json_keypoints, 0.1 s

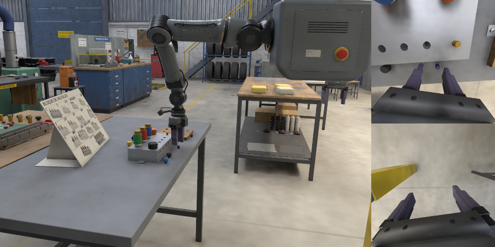R 518 -289 205, 0 0 -100, 0 100 0, 94. L 230 527 41, 0 0 -100, 91 -42 0, 48. Base. Camera -1269 420 485, 97 5 -23, 5 -100 2
{"right": {"points": [518.3, -288.9, 325.3, 518.2, -345.9, 205.3, 518.3, -231.9, 205.3]}, "left": {"points": [230.1, 527.0, 161.4, 260.9, 512.5, 41.5, 199.3, 541.1, 41.4]}, "base": [0.0, 0.0, 0.000]}

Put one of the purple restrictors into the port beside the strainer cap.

{"right": {"points": [518.1, -289.3, 325.3, 518.1, -346.3, 205.3, 518.2, -232.3, 205.3]}, "left": {"points": [233.0, 526.3, 160.0, 263.8, 511.8, 40.1, 202.3, 540.5, 40.0]}, "base": [-0.2, 0.0, 0.000]}
